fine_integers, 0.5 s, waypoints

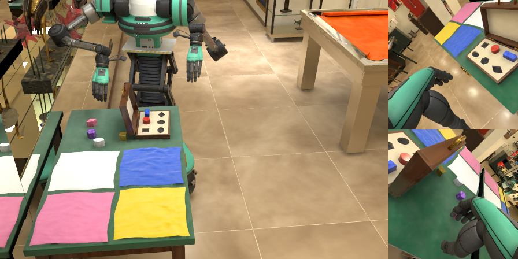R 452 -121 906, 2 -9 -100, 98 22 0, 53, tips 15 13 124, 21 81 126, 4 81 126, -12 81 122, -28 83 110. L 363 299 1007, 0 0 -100, -100 0 0, 96, tips 15 12 123, 21 -106 124, 4 -106 125, -13 -107 122, -28 -104 102. Base. Camera 2133 555 1806, -84 -11 -53, -13 99 0
45242,-12120,90570,19154,23892,-897,5327,1479,1259,12442,2094,8090,12581,413,8081,12556,-1239,8107,12169,-2791,8293,10961,36311,29920,100673,-22212,22213,-4,9600,1499,1199,12308,2112,-10567,12423,400,-10621,12530,-1257,-10690,12154,-2817,-10437,10222,0,0,0

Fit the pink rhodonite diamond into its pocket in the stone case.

55582,-15593,87450,19203,23918,-856,5375,1486,1267,12444,2090,8124,12580,416,8091,12555,-1236,8124,12171,-2774,8230,10952,36327,29947,100654,-22214,22216,1,9600,1499,1199,12308,2112,-10567,12423,400,-10621,12530,-1257,-10690,12154,-2817,-10437,10222,-1,-3,0
